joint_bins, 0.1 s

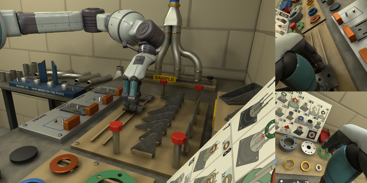R joints 138 60 -69 117 74 -106 70, 671 -297 322, 0 0 -100, 93 -36 0, 119, tips 21 -14 152, 30 130 154, 6 130 155. L joints -49 130 77 84 128 -62 -61, 802 233 31, 0 -1 -100, -11 99 -1, 38, tips 21 -33 153, 30 -88 155, 6 -94 155. Torso joints 322. Base. Camera 1069 -351 295, -38 87 -33, 91 40 2

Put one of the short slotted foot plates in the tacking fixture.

128 128 128 128 128 128 128 255 128 128 128 128 128 128 128 128 128 129 128 128 128 128 128 128 50 128 128 128 128 128 128 128 128 128 128 128 128 128
